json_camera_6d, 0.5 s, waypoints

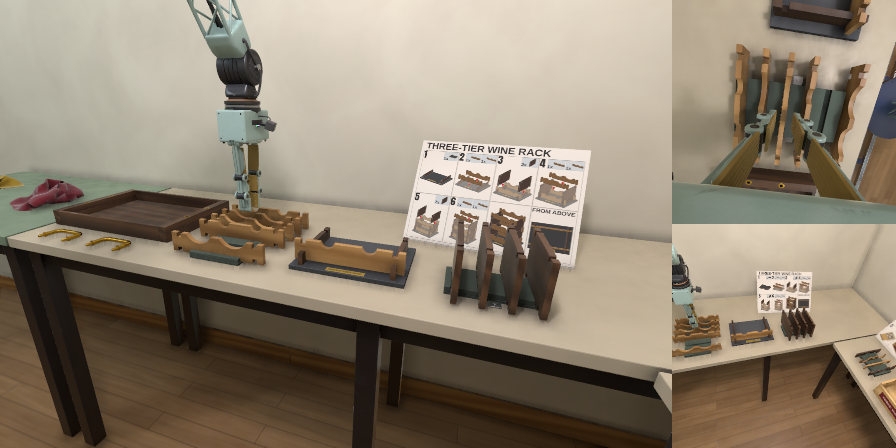R -240 -65 983, -1 95 32, -33 30 -90, 32. Base. Camera 377, 1 -94 -33
{"arm": {"position": [-0.240, -0.065, 0.983], "rotation": [0.945, 0.111, -0.308, -0.327, 0.299, -0.896], "gripper": 0.032}, "base": [0.000, 0.000, 0.000]}

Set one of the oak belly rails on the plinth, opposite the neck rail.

{"arm": {"position": [-0.241, -0.007, 1.004], "rotation": [0.945, 0.121, -0.304, -0.327, 0.311, -0.892], "gripper": 0.032}, "base": [0.000, 0.000, 0.000]}
